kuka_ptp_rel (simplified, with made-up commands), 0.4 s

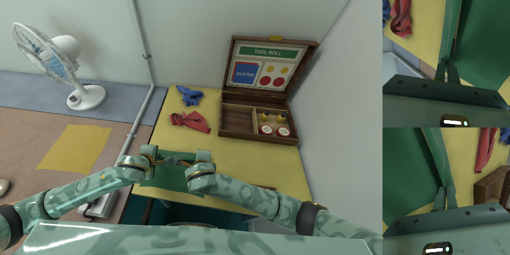R joints 26 14 -71 111 28 -118 26, 376 -28 815, 58 -6 -81, 81 -9 59, 6. L joints 17 39 -56 124 27 -91 -4, 387 157 815, 57 -6 -82, -81 9 -58, 7. Torso joints 354. Base. Head 3 54. Camera 133 4 1380, 58 3 -81, 5 -100 0

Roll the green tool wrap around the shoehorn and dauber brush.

R: PTP_REL {A1 -0.21, A2 0.08, A3 -0.12, A4 0.20, A5 -0.18, A6 0.00, A7 0.09}
R: GRIP(21.0)
L: PTP_REL {A1 -0.17, A2 0.03, A3 -0.09, A4 0.12, A5 -0.19, A6 0.07, A7 0.07}
L: GRIP(14.2)
